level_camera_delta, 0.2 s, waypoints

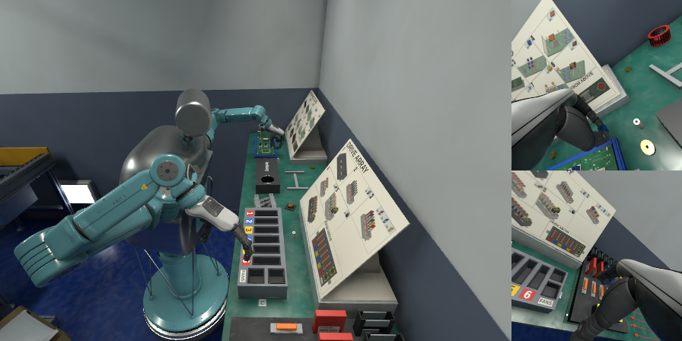R -84 460 426, 0 100 0, 92 0 -39, 96, tips 15 -12 123, 21 106 124, 4 106 125. L 105 628 1296, 0 100 0, -98 0 -21, 4, tips 15 -33 124, 16 -59 126, 6 -44 68. Base. Camera 701, -1 52 86, 100 3 0

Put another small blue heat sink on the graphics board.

R500500500500500500500t500500500i500500500 L452503589500522501496t500497500i501505499m500500500 B500501500
